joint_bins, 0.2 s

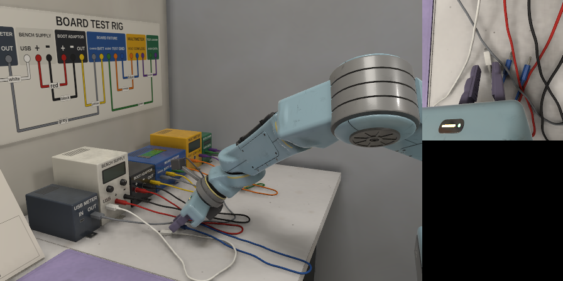R joints -57 65 -64 110 -38 -53 -79, 660 166 31, 68 18 -71, 25 -97 0, 22. Torso joints 461. Base. Camera 279 797 393, 42 -88 -24, -90 -43 0

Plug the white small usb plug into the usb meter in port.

132 133 132 122 132 128 127 77 128 128 128 128
